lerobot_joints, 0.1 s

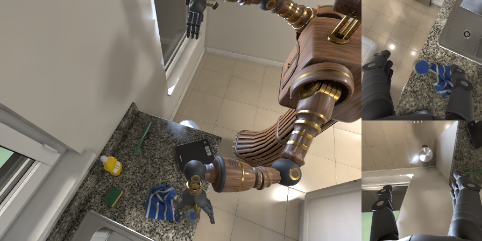R joints 112 -21 4 9 -115 -67, 666 17 1423, 0 0 -100, 0 100 0, 126, tips 0 -75 145, 23 74 147, 0 74 147, -23 74 147. L joints 17 73 72 -145 101 -4, 402 827 1153, -19 51 -84, 94 35 0, 126, tips 0 73 145, 23 -73 147, 0 -71 147, -23 -73 147. Torso joints 874. Camera 410 861 1971, 21 -46 -86, -93 -36 -4
{"right_j1.pos": 112.2, "right_j2.pos": -21.2, "right_j3.pos": 4.2, "right_j4.pos": 8.7, "right_j5.pos": -114.8, "right_j6.pos": -66.6, "right_grip.pos": 100, "right_thumb_x.pos": 0.0, "right_thumb_y.pos": -75.3, "right_thumb_z.pos": 145.1, "right_index_x.pos": 23.0, "right_index_y.pos": 73.6, "right_index_z.pos": 146.7, "right_middle_x.pos": 0.0, "right_middle_y.pos": 73.6, "right_middle_z.pos": 146.7, "right_ring_x.pos": -23.0, "right_ring_y.pos": 73.6, "right_ring_z.pos": 146.7, "left_j1.pos": 17.0, "left_j2.pos": 72.8, "left_j3.pos": 72.3, "left_j4.pos": -145.2, "left_j5.pos": 100.7, "left_j6.pos": -3.5, "left_grip.pos": 100, "left_thumb_x.pos": 0.0, "left_thumb_y.pos": 73.2, "left_thumb_z.pos": 145.5, "left_index_x.pos": 23.0, "left_index_y.pos": -72.7, "left_index_z.pos": 146.8, "left_middle_x.pos": 0.0, "left_middle_y.pos": -71.1, "left_middle_z.pos": 146.6, "left_ring_x.pos": -23.0, "left_ring_y.pos": -73.1, "left_ring_z.pos": 146.8, "t1.pos": 873.6}

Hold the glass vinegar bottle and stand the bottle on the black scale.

{"right_j1.pos": 112.2, "right_j2.pos": -21.2, "right_j3.pos": 4.2, "right_j4.pos": 8.7, "right_j5.pos": -114.8, "right_j6.pos": -66.6, "right_grip.pos": 100, "right_thumb_x.pos": 0.0, "right_thumb_y.pos": -75.3, "right_thumb_z.pos": 145.1, "right_index_x.pos": 23.0, "right_index_y.pos": 73.6, "right_index_z.pos": 146.8, "right_middle_x.pos": 0.0, "right_middle_y.pos": 73.6, "right_middle_z.pos": 146.8, "right_ring_x.pos": -23.0, "right_ring_y.pos": 73.6, "right_ring_z.pos": 146.8, "left_j1.pos": 17.9, "left_j2.pos": 72.3, "left_j3.pos": 75.1, "left_j4.pos": -145.0, "left_j5.pos": 102.8, "left_j6.pos": -2.8, "left_grip.pos": 83, "left_thumb_x.pos": 0.0, "left_thumb_y.pos": 63.0, "left_thumb_z.pos": 144.9, "left_index_x.pos": 23.0, "left_index_y.pos": -60.7, "left_index_z.pos": 146.8, "left_middle_x.pos": 0.0, "left_middle_y.pos": -59.1, "left_middle_z.pos": 146.6, "left_ring_x.pos": -23.0, "left_ring_y.pos": -61.6, "left_ring_z.pos": 146.5, "t1.pos": 873.6}
